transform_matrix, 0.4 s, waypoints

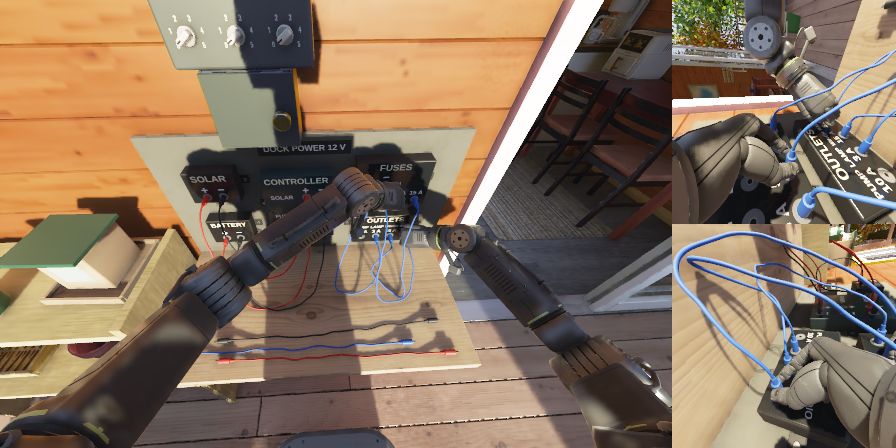R 603 -243 91, 67 -8 -74, 11 99 0, 2, tips 11 28 105, 14 47 106, 5 38 52, -8 37 46, -18 35 42. L 603 -157 234, 69 0 -72, 0 100 0, 2, tips 14 -29 104, 15 -49 106, 6 -38 52, -9 -36 47, -18 -35 42. Base. Camera 134 -7 654, 70 -4 -71, -6 -100 0
right matrix: -0.735 0.111 0.669 0.603 0.079 0.994 -0.078 -0.243 -0.674 -0.004 -0.739 0.091; gripper: 0.002; thumb: 0.011 0.028 0.105; index: 0.014 0.047 0.106; middle: 0.005 0.038 0.052; ring: -0.008 0.037 0.046; little: -0.018 0.035 0.042
left matrix: -0.723 0.002 0.691 0.603 0.003 1.000 0.001 -0.157 -0.691 0.002 -0.723 0.234; gripper: 0.002; thumb: 0.014 -0.029 0.104; index: 0.015 -0.049 0.106; middle: 0.006 -0.038 0.052; ring: -0.009 -0.036 0.047; little: -0.018 -0.035 0.042
base: 0.000 0.000 0.000

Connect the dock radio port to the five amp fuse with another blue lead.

right matrix: -0.733 0.138 0.666 0.610 0.100 0.990 -0.095 -0.242 -0.673 -0.003 -0.740 0.092; gripper: 0.000; thumb: 0.016 0.051 0.096; index: 0.018 0.026 0.097; little: -0.018 0.034 0.043
left matrix: -0.721 0.084 0.688 0.609 0.063 0.996 -0.056 -0.155 -0.690 0.003 -0.724 0.234; gripper: 0.000; thumb: 0.015 -0.041 0.100; index: 0.015 -0.037 0.102
